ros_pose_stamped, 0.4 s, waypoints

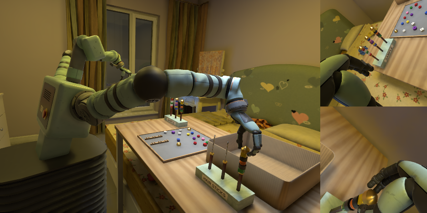R 390 -686 971, -1 0 -100, -39 -92 0, 31, tips 12 18 104, 18 61 106, 3 61 105. L 531 239 1077, 0 0 -100, -77 64 0, 81, tips 13 10 103, 18 -89 104, 3 -90 105. Base. Camera -140 -858 1209, 66 71 -23, 74 -67 5
right_pose: {position: {x: 0.3901, y: -0.6859, z: 0.9707}, orientation: {x: -0.980, y: 0.197, z: 0.003, w: 0.001}}
right_gripper: {position: 0.0305}
right_thumb: {thumb_x: 0.0120, thumb_y: 0.0180, thumb_z: 0.1041}
right_index: {index_x: 0.0184, index_y: 0.0612, index_z: 0.1056}
right_middle: {middle_x: 0.0031, middle_y: 0.0611, middle_z: 0.1048}
left_pose: {position: {x: 0.5309, y: 0.2389, z: 1.0773}, orientation: {x: 0.424, y: -0.905, z: 0.000, w: 0.001}}
left_gripper: {position: 0.0806}
left_thumb: {thumb_x: 0.0128, thumb_y: 0.0103, thumb_z: 0.1033}
left_index: {index_x: 0.0178, index_y: -0.0890, index_z: 0.1043}
left_middle: {middle_x: 0.0034, middle_y: -0.0895, middle_z: 0.1052}
base: {forward: 0.0000, left: 0.0000, turn_left: 0.000}

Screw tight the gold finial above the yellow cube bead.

right_pose: {position: {x: 0.3876, y: -0.6847, z: 0.9725}, orientation: {x: -0.975, y: -0.223, z: 0.004, w: 0.002}}
right_gripper: {position: 0.0298}
right_thumb: {thumb_x: 0.0122, thumb_y: 0.0182, thumb_z: 0.1042}
right_index: {index_x: 0.0183, index_y: 0.0613, index_z: 0.1056}
right_middle: {middle_x: 0.0031, middle_y: 0.0612, middle_z: 0.1048}
left_pose: {position: {x: 0.5298, y: 0.2400, z: 1.0777}, orientation: {x: 0.424, y: -0.905, z: 0.001, w: 0.000}}
base: {forward: 0.0001, left: 0.0000, turn_left: 0.000}
